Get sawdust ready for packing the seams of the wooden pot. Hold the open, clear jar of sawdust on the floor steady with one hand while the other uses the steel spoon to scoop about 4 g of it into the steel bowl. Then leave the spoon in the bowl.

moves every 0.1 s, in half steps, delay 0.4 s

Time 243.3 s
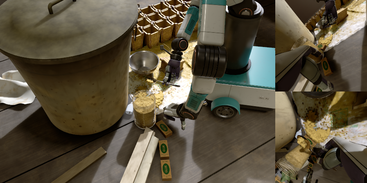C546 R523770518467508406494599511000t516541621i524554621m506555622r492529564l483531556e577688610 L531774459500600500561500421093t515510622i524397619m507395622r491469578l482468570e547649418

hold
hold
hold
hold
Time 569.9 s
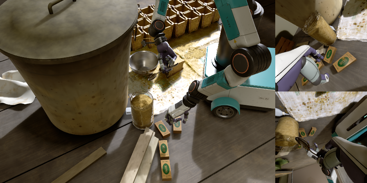C546 R520734504487509401563578498000t515541621i524553621m506555622r492529564l483531556e534671619 L534776459510598486599489496050t515485622i524420623m507420623r492469579l482468570e585659430

Lt498539494i498463485m499465491r495461534l494480526
Rt502511495m500496499 Lt500542484i497463480m498459484r494426530l487442530
Lt500530483m498467483r496412503l488419506
Lt499513489i499487490r501438487l492431482
Lt501504494m499492494l497466480
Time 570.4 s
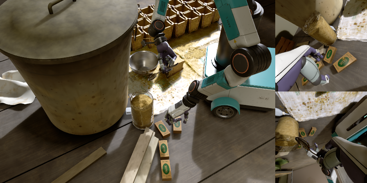C546 R520734503487509401563578499000t515541621i524553621m506555622r492529564l483531556e534671619 L534776458510598486599489496066t514493623i524409621m506414622r491467583l482468571e585659430

Lr502491494l501490490
L500498500t501500499i500501500m500501501r500499500l501496495
L496498498500496506500i500502501e519504513
L490496497501492514500r500501501
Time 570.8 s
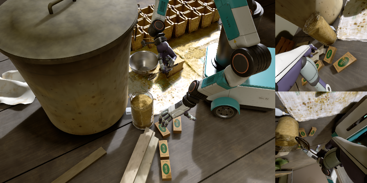C546 R520734503487509401563578499000t515541621i524553621m506555623r492529564l483531556e533671619 L534776459510598486599489496093t514536607i521372601m504371605r486376605l468389591e585659430

L484494495502486522500
L475492494502482528500
L477490494502482530500
L477490494502484532500
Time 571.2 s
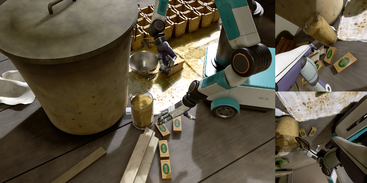C546 R520734504487509401563578499000t515541621i524553621m506555623r492529564l483531556e534671619 L533776458509599486600491498093t515536605i521371600m504370604r487369601l469378579e586659431

L475490494504484532500
L473490494508486533500
L471488494513490535500
L474488498514492533500
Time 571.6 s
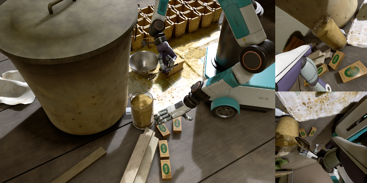C546 R520734504487509401563578499000t515541621i524553621m506555623r492529564l483531556e534671619 L528775457491599488599510510093t515536605i521372601m504370605r487369601l469377578e596662440

L474486498516496533500
L474488498520498531500
R500500500 L474488498522502529500
L474488500524504526500
